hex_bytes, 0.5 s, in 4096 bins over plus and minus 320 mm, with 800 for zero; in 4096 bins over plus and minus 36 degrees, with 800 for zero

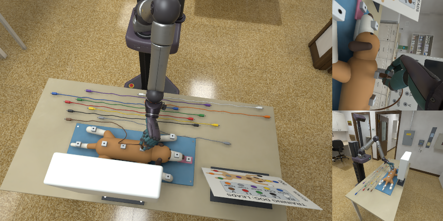R -54 924 271, -61 59 -53, 62 -7 -78, 5, tips 15 34 124, 16 63 126, 6 45 62, -10 43 56, -22 42 51. Base. Camera 1079, 5 90 44, 100 -5 0

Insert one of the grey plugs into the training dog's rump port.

80C7FE7C8800800800DD88007ED8017FB7FF8018007FA8388047F78338017F482D800800800
